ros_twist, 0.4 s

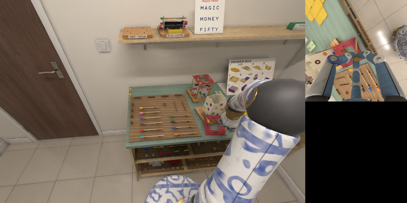R 446 -284 965, 22 -33 -92, -44 81 -39, 9, tips 0 -11 146, 11 7 146, -12 7 146. Base. Head -2 43. Camera 23 149 1563, 73 -2 -68, -3 -100 0

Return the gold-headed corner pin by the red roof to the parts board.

twist: {linear: {x: -0.008, y: 0.011, z: 0.039}, angular: {x: 0.01, y: -0.01, z: -0.03}}
gripper: {position: 0.000}
thumb: {thumb_x: 0.000, thumb_y: 0.000, thumb_z: 0.000}
index: {index_x: 0.000, index_y: 0.000, index_z: 0.000}
middle: {middle_x: 0.000, middle_y: 0.000, middle_z: 0.000}
cmd_vel: {linear: {x: 0.000, y: 0.000}, angular: {z: 0.000}}
head: {pan: 0.00, tilt: 0.00}
